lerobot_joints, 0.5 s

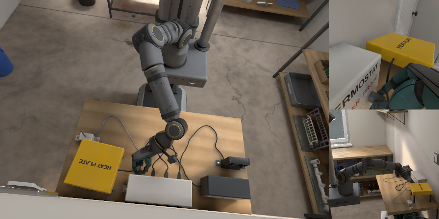R joints 37 58 59 84 74 -69 -27, 654 -89 51, 59 1 -80, 3 -100 1, 4, tips 12 27 104, 13 51 107, 6 37 53. Torso joints 497. Base. Camera 754 -69 751, -46 6 -89, -8 99 11
{"j1.pos": 36.7, "j2.pos": 57.9, "j3.pos": 59.1, "j4.pos": 84.3, "j5.pos": 73.9, "j6.pos": -69.2, "j7.pos": -27.1, "grip.pos": 5, "thumb_x.pos": 11.7, "thumb_y.pos": 27.4, "thumb_z.pos": 104.1, "index_x.pos": 13.4, "index_y.pos": 51.2, "index_z.pos": 106.7, "middle_x.pos": 5.7, "middle_y.pos": 37.5, "middle_z.pos": 52.7, "t1.pos": 496.9, "forward.pos": 0.0, "left.pos": 0.0, "turn_left.pos": 0.0}

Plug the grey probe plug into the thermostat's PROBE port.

{"j1.pos": 51.4, "j2.pos": 47.6, "j3.pos": 67.1, "j4.pos": 99.7, "j5.pos": 75.6, "j6.pos": -58.9, "j7.pos": -32.4, "grip.pos": 37, "thumb_x.pos": 12.6, "thumb_y.pos": 7.6, "thumb_z.pos": 104.7, "index_x.pos": 13.1, "index_y.pos": 69.2, "index_z.pos": 105.7, "middle_x.pos": 5.7, "middle_y.pos": 35.1, "middle_z.pos": 57.6, "t1.pos": 497.0, "forward.pos": 0.0, "left.pos": 0.0, "turn_left.pos": 0.0}
